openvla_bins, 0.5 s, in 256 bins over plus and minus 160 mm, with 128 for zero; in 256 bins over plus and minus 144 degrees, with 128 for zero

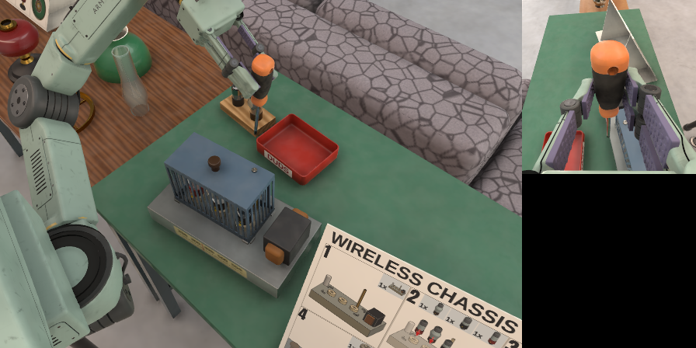R -6 -151 677, 59 80 9, -73 58 -36, 32. Base. Camera 833, -2 -59 -81

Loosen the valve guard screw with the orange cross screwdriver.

117 152 128 123 131 126 0 128 128 128
